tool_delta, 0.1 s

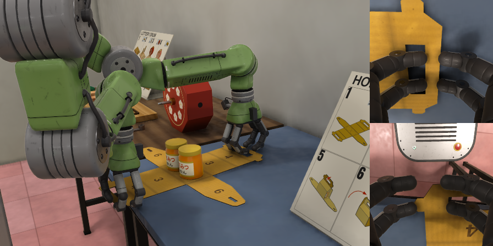R -175 440 848, -9 99 -5, -52 0 85, 24, tips 18 -23 129, 18 18 128, -18 26 130, -18 -26 130. L 137 438 1110, 3 100 2, 86 -3 52, 11, tips 19 15 130, 18 -13 130, -18 -12 130, -18 15 131. Base. Camera 439, -2 29 96, 100 8 0

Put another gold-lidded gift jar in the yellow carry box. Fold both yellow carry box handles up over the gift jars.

R500500501500500500499t500500500i500500500m500494498r500506498 L501498483489500500489t500496498i500507496m500507496r500490496 B500500500
